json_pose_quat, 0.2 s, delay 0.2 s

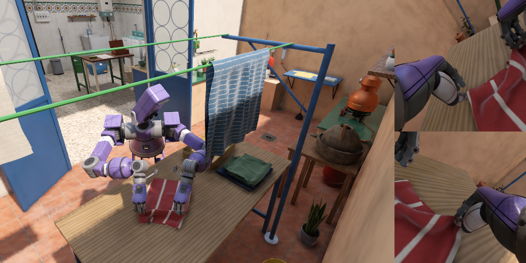R 631 -1 67, 9 -1 -100, 99 -8 9, 0, tips 20 46 121, 22 58 126, 5 50 123, -12 49 122. L 673 177 89, 10 -5 -99, -89 45 -11, 12, tips 14 -33 124, 21 -60 126, 4 -60 125, -13 -60 122. Base. Camera 1461 102 995, -85 16 -50, 17 99 4
{"right": {"position": [0.631, -0.001, 0.067], "rotation": [0.036, 0.735, 0.676, 0.031], "gripper": 0.000, "thumb": [0.020, 0.046, 0.121], "index": [0.022, 0.058, 0.126], "middle": [0.005, 0.050, 0.123], "ring": [-0.012, 0.049, 0.122]}, "left": {"position": [0.673, 0.177, 0.089], "rotation": [0.029, -0.522, 0.851, -0.044], "gripper": 0.012, "thumb": [0.014, -0.033, 0.124], "index": [0.021, -0.060, 0.126], "middle": [0.004, -0.060, 0.125], "ring": [-0.013, -0.060, 0.122]}, "base": [0.000, 0.000, 0.000]}

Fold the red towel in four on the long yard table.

{"right": {"position": [0.642, -0.002, 0.039], "rotation": [0.011, 0.736, 0.677, 0.012], "thumb": [0.021, 0.076, 0.102], "index": [0.019, 0.032, 0.113], "middle": [0.005, 0.042, 0.119]}, "left": {"position": [0.680, 0.168, 0.078], "rotation": [0.011, -0.523, 0.852, -0.016], "gripper": 0.026, "thumb": [0.015, -0.026, 0.124], "index": [0.021, -0.067, 0.126], "middle": [0.004, -0.068, 0.125], "ring": [-0.013, -0.068, 0.121]}}
